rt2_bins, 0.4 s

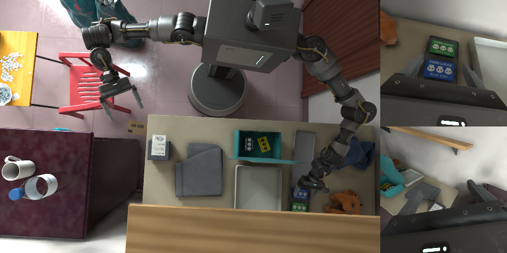R 464 -421 448, 81 53 -23, 58 -72 38, 110. L 720 514 63, 82 2 -58, 3 -100 0, 93. Base. Camera 536 -162 1235, -7 -1 -100, -17 99 0

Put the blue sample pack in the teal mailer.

0 128 128 128 128 128 128 0 128 129 117 128 128 128 39 128 128 128
